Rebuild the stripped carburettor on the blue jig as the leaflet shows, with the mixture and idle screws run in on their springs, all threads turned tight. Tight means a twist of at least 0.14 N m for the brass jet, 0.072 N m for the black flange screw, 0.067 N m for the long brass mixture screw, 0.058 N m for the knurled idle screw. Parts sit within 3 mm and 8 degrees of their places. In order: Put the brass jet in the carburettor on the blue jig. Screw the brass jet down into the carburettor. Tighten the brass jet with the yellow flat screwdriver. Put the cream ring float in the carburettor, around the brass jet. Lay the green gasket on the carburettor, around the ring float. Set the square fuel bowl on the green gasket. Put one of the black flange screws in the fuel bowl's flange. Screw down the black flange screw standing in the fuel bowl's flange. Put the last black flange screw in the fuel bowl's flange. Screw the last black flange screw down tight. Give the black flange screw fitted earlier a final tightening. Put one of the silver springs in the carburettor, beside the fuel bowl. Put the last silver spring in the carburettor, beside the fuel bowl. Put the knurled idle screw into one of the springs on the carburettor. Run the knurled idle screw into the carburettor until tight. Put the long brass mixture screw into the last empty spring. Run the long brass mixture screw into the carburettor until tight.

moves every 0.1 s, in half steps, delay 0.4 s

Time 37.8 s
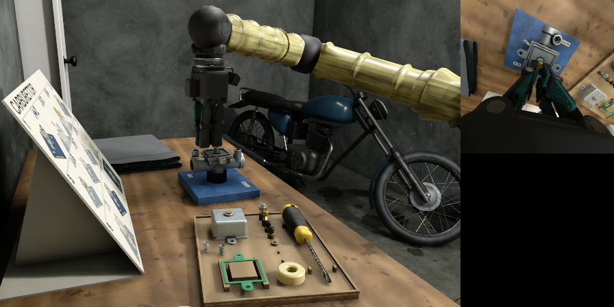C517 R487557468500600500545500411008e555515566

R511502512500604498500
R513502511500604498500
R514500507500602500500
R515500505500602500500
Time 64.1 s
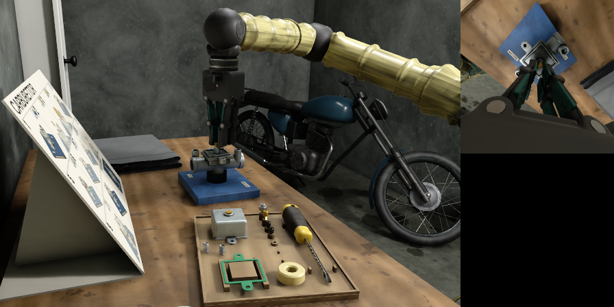C517 R495558474500600500416500555013e564507573

R484500492502398501500
R487498487500398502500
R489498486500398500500e485514489
R490500486502398500500e483516488
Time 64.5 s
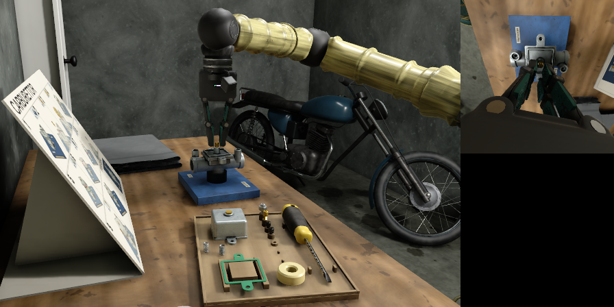C517 R492558475500600499400500493013e562511572

R494500483502398501500e485510487
R497498480500396502500e487508489
R502498481500394500500e487510489
R504500483502394500500e487512491
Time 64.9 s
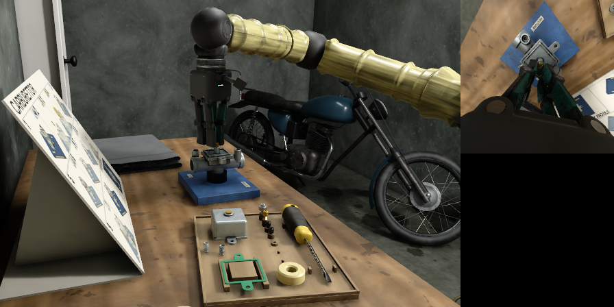C517 R488557473500600500441500419013e559513570

R506500482500392500500e490512492
R508500484500406500500e493512496
R506500490500446502500
hold
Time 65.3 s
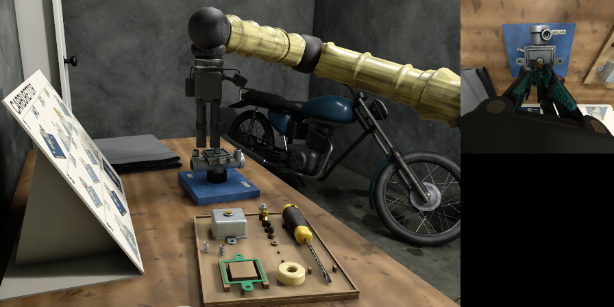C517 R487558469500600500515500401013e556516567

R502500500500498500500
hold
hold
R500498500500500500487
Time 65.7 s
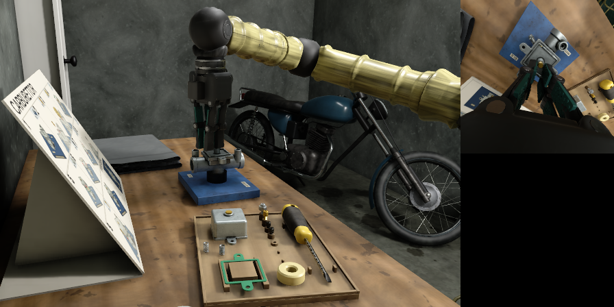C517 R488558466500600500571500430013e554518566

hold
hold
hold
R498498500500514500500
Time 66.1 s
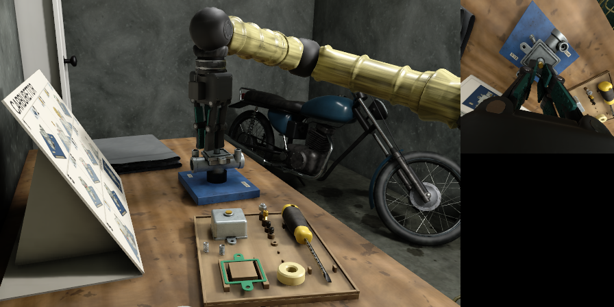C517 R488558466500600500572500430013e554518566

R493498506500554500500
R493498512500590500500
R494498516500604500500
R496498517500604500500e510492508
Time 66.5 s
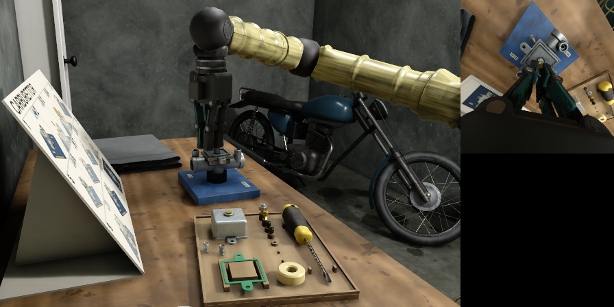C517 R488558466500600500571500429008e554518566

R500498518500606500500e511494510
R504498518500604498500e513492511
R508498515500602498500e515488513
R510498514500602500500e515490513
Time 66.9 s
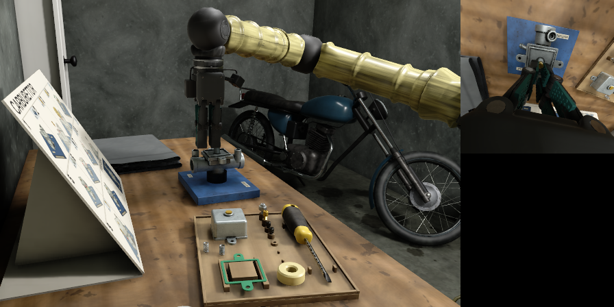C517 R487558469500600500513500401008e556515567

R513498511500602500500
R514498509500600498500
R516498506500600498500
R517498502500600498500e512488507
